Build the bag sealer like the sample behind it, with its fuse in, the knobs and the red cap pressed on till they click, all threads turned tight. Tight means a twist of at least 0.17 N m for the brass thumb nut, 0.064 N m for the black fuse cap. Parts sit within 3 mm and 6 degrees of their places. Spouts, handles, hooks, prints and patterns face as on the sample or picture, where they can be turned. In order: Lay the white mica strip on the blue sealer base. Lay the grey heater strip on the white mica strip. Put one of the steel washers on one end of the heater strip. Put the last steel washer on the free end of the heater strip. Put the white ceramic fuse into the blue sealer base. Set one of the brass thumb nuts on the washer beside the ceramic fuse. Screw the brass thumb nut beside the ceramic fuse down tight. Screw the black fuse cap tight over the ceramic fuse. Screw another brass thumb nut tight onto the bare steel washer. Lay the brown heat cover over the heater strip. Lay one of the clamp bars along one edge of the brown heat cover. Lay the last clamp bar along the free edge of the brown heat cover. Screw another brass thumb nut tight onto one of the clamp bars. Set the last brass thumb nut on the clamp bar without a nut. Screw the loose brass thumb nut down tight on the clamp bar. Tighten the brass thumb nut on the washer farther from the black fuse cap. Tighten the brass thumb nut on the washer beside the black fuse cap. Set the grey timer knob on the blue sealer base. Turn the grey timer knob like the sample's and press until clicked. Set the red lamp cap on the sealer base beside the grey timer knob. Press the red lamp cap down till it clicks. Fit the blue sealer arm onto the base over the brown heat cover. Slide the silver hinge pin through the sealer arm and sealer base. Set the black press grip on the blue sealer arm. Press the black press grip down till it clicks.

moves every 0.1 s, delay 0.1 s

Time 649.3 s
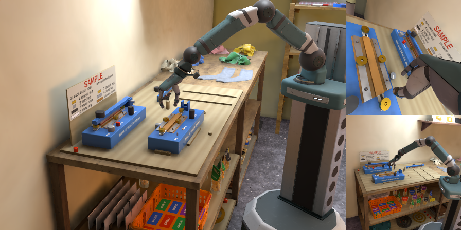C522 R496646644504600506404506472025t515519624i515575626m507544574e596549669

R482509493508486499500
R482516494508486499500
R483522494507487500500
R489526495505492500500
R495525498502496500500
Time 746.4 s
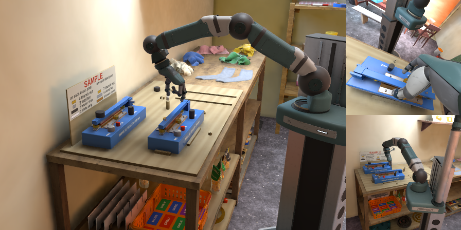C522 R503632634494596527581521445031t515516625i515581626m506544575e565554611

R499502515507514508500t500499500i500498500
R498503515507514508500t501507498i501490498m500500498
R498504516506514508500t500503500i500495500m500500499
R498504516506514508500
R499504516506514508500t500503500i500497500
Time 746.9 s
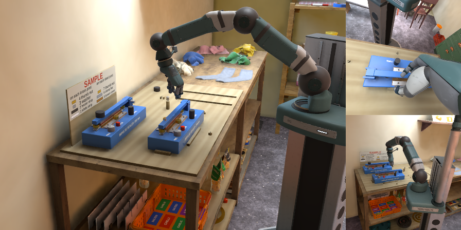C522 R502633643490590542560539430015t515525624i516567625m506544573e569550614

R498505516506515509500t501515497i501485496m500500498
R498505515505515509500t500501500i499501500m500500501
R498505515505514508500
R498505516504514508500
R498505516504515509500
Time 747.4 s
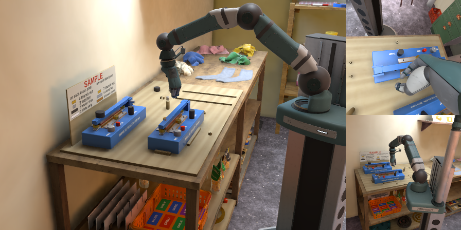C522 R501635652490584554532554422009t515530624i515564625m506544574e572547616

R498504516504515509500t500498500i500501500
R498505516504515509500
R498505516504514509500
R498505516503515509500
R498504517503515509500
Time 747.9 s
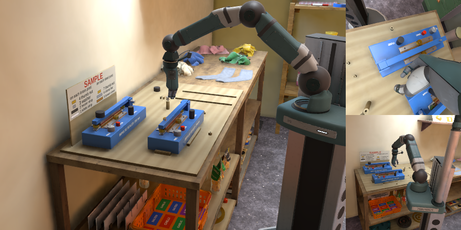C522 R500638661493578562501562422014t515526624i515567625m506544574e575545619

R498505517503515510500
R498505516503514510500
R498505516502514510500
R497505516502514510500
R498505517501514510500
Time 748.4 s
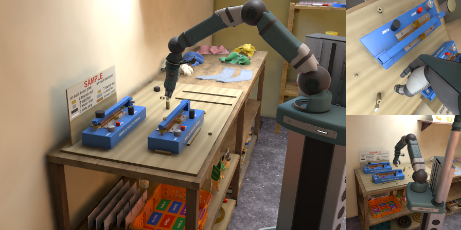C522 R499640670497574567469563429014t515526624i515567625m506544574e577544621

R498504517501514510500
R498504517501514511500
R498505517501514511500
R498505517500514511500
R498505516500514511500
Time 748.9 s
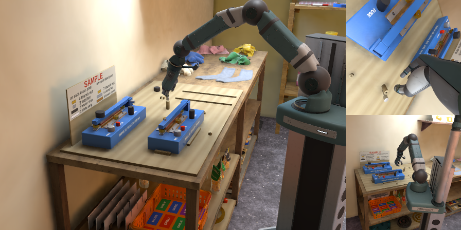C522 R498643679501573568440555442014t515526624i515567625m506544574e579544624

R498504517500513512500
R498504518500513512500
R498504517500513512500
R498504517500513512500
R498504517499513512500
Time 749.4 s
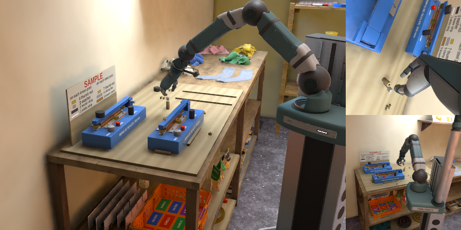C522 R497645688503574568418540460014t515526624i515567625m506544574e580545627

R498505517499512512500
R498505518499512513500
R499505518499512513500
R499504518499511514500
R498505517499511514500
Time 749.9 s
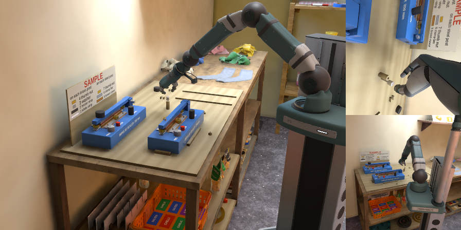C522 R496648698501576565404519480014t515526624i515567625m506544574e580547631

R498505517499511514500
R499503512499507509500
hold
hold
hold
